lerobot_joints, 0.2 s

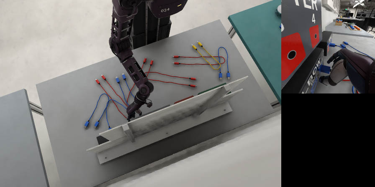R joints -4 15 -16 81 142 64 -38, 423 -294 897, 60 -5 -80, -10 -99 -2, 29, tips 12 11 104, 13 68 105, 5 36 59, -8 35 52, -18 33 46. Torso joints 922. Base. Camera 640 -324 2058, -29 9 -95, 36 93 -2
{"j1.pos": -3.6, "j2.pos": 15.1, "j3.pos": -15.5, "j4.pos": 81.4, "j5.pos": 141.8, "j6.pos": 64.4, "j7.pos": -38.3, "grip.pos": 36, "thumb_x.pos": 12.1, "thumb_y.pos": 10.8, "thumb_z.pos": 104.2, "index_x.pos": 12.8, "index_y.pos": 67.8, "index_z.pos": 105.3, "middle_x.pos": 5.5, "middle_y.pos": 36.4, "middle_z.pos": 58.9, "ring_x.pos": -8.4, "ring_y.pos": 34.6, "ring_z.pos": 52.3, "little_x.pos": -18.4, "little_y.pos": 33.2, "little_z.pos": 46.5, "t1.pos": 922.3, "forward.pos": 0.0, "left.pos": 0.0, "turn_left.pos": 0.0}

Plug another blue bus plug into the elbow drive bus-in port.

{"j1.pos": -4.5, "j2.pos": 15.4, "j3.pos": -15.4, "j4.pos": 82.9, "j5.pos": 141.9, "j6.pos": 64.9, "j7.pos": -38.6, "grip.pos": 35, "thumb_x.pos": 12.4, "thumb_y.pos": 10.7, "thumb_z.pos": 104.2, "index_x.pos": 12.9, "index_y.pos": 67.7, "index_z.pos": 105.2, "middle_x.pos": 5.5, "middle_y.pos": 36.3, "middle_z.pos": 61.8, "ring_x.pos": -8.4, "ring_y.pos": 34.3, "ring_z.pos": 54.0, "little_x.pos": -18.3, "little_y.pos": 33.1, "little_z.pos": 47.6, "t1.pos": 922.4, "forward.pos": 0.2, "left.pos": 0.0, "turn_left.pos": 0.0}
